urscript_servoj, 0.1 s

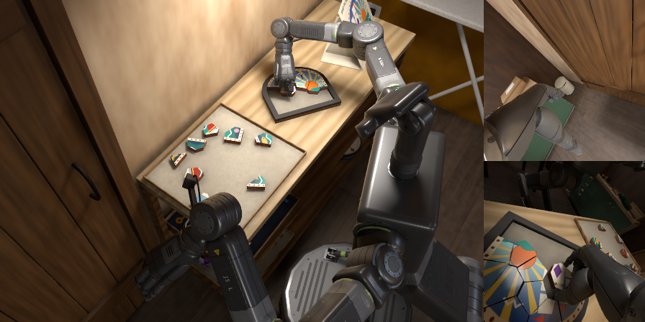R joints 102 67 -110 62 128 -97 -122, 427 -493 39, 1 -4 -100, -40 92 -4, 32, tips 15 14 125, 15 79 126, 6 44 69, -10 41 61, -22 40 56. L joints 131 64 -82 102 75 -115 66, 448 396 364, 0 0 -100, -76 -65 0, 96, tips 15 12 123, 21 -106 124, 4 -106 125, -13 -107 122, -28 -104 102. Torso joints 217. Base. Camera 189 665 1240, 20 -54 -82, -95 -33 -1
servoj([1.7881, 1.1734, -1.9246, 1.0751, 2.2414, -1.6876, -2.1281]) # right
rq_move(171) # right
set_thumb([0.015, 0.014, 0.125]) # right
set_index([0.015, 0.079, 0.126]) # right
set_middle([0.006, 0.044, 0.069]) # right
set_ring([-0.010, 0.041, 0.061]) # right
set_little([-0.022, 0.040, 0.056]) # right
servoj([2.2866, 1.1185, -1.4322, 1.7742, 1.3101, -1.9986, 1.1563]) # left
rq_move(0) # left
set_thumb([0.015, 0.012, 0.123]) # left
set_index([0.021, -0.106, 0.124]) # left
set_middle([0.004, -0.106, 0.125]) # left
set_ring([-0.013, -0.107, 0.122]) # left
set_little([-0.028, -0.104, 0.102]) # left
set_torso([0.217])
set_base([0.000, 0.000, 0.0000])

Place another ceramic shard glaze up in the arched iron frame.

servoj([1.8306, 1.2046, -1.9247, 1.1844, 2.1510, -1.6256, -2.0531]) # right
rq_move(166) # right
set_ring([-0.010, 0.041, 0.060]) # right
set_little([-0.021, 0.040, 0.056]) # right
set_base([0.000, 0.000, 0.0001])
